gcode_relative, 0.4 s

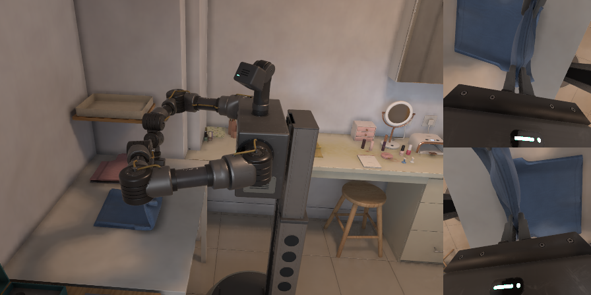R 509 -77 166, 6 26 -96, 100 6 8, 7. L 499 45 185, 8 -33 -94, -100 -7 -6, 9. Base. Camera 152 1264 1062, 3 -89 -46, -100 -5 3

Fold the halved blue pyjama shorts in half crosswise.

T1 G91 G1 X8.9 Y0.5 Z3.7 A0.0 B0.6 C0.0 S4.5
T2 G91 G1 X8.9 Y0.6 Z5.1 A0.0 B-0.2 C0.0 S4.4
